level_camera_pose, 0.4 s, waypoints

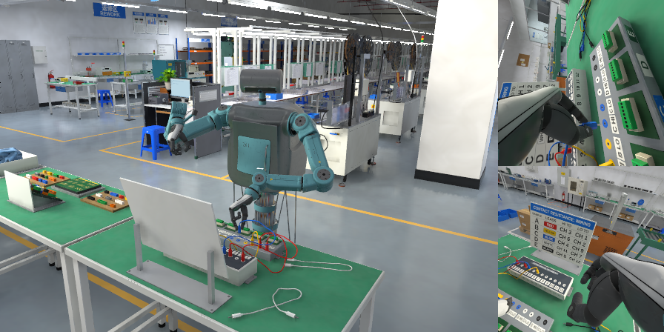R -284 448 1683, 44 88 -16, -58 14 -81, 11, tips 17 29 106, 17 66 108, 6 44 74. L -38 738 1566, 7 82 -57, 99 0 13, 0, tips 16 -35 124, 16 -56 126, 6 -45 62. Base. Camera 832, 0 28 96, 100 -1 0
R429612671544588484442514419011t500500500i500500500m500500500 L490685641507582443599500513000t500500500i500500500m500500500 B500500500

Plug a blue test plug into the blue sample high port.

R429612671544588484442514420012t500499500 L489686639507582443599500513000t503487496i502513495
